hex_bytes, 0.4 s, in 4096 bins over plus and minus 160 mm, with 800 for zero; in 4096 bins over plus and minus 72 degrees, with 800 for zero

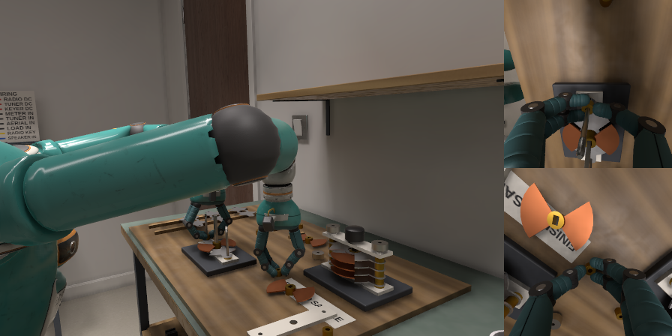R 46 317 712, 0 100 0, -96 0 28, 4, tips 0 -11 145, 12 11 146, -12 10 146. L -125 302 867, -8 99 -7, 91 10 41, 5, tips 0 14 129, 12 -6 131, -12 -9 131. Base. Camera 346, -1 15 99, 100 4 0

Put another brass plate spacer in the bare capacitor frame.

7EE8995E5800800800FFF8008008008008008008008008007FB7F2768800800800EB480086D8208007B0814800797825800800800
